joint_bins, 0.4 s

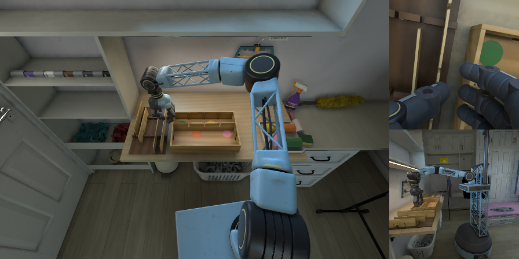R joints 20 74 76 95 99 -80 -17, 731 258 126, 6 -11 -99, -2 -99 11, 9, tips 0 -17 176, 30 15 178, 0 15 178, -30 15 178. Torso joints 589. Base. Camera 16 193 885, 62 -9 -78, -14 -99 0

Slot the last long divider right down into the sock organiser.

118 133 127 109 141 121 139 15 128 128 128 128 128 128 128 128 128 128 128 128 128 128 128 128
